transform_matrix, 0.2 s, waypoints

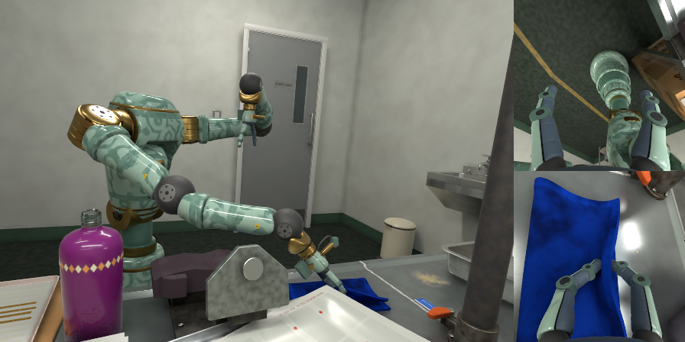R 643 -69 30, 65 19 -74, 60 -72 34, 1, tips 0 -2 96, 0 10 96. L 305 142 294, 0 0 -100, 0 -100 0, 83, tips 0 50 96, 0 -49 97. Camera 718 -652 357, -42 89 -16, 90 44 6
right matrix: 0.465 0.604 0.648 0.643 0.669 -0.719 0.190 -0.069 0.580 0.345 -0.738 0.030; gripper: 0.001; thumb: 0.000 -0.002 0.096; index: 0.000 0.010 0.096
left matrix: 1.000 0.000 -0.002 0.305 0.000 -1.000 0.000 0.142 -0.002 0.000 -1.000 0.294; gripper: 0.083; thumb: 0.000 0.050 0.096; index: 0.000 -0.049 0.097

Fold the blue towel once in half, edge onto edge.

right matrix: 0.465 0.604 0.647 0.643 0.669 -0.719 0.190 -0.069 0.580 0.345 -0.738 0.030; gripper: 0.018; thumb: 0.000 -0.016 0.096; index: 0.000 0.016 0.097
left matrix: 1.000 0.001 -0.001 0.305 0.001 -1.000 0.001 0.142 -0.001 -0.001 -1.000 0.294
